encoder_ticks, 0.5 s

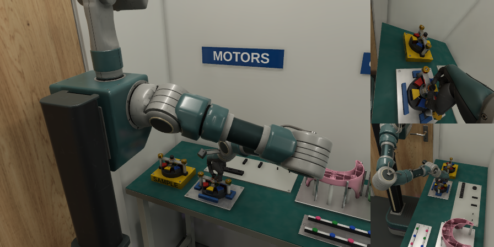R joints 31 72 -67 127 47 -36 15, 369 -153 65, -2 2 -100, 69 73 0, 10, tips 18 28 107, 18 63 108, 7 45 63, -10 42 56, -22 42 51. Torso joints 771. Base. Camera -541 -541 737, 80 44 -41, 46 -89 -7
2395,2867,1280,3488,2586,1635,2217,10,18,28,107,18,63,108,7,45,63,-10,42,56,-22,42,51,771,0,0,2048

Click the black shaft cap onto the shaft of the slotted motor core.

2408,2877,1288,3505,2604,1621,2216,10,18,30,106,18,64,108,7,44,74,-10,40,64,-21,40,57,771,0,0,2048
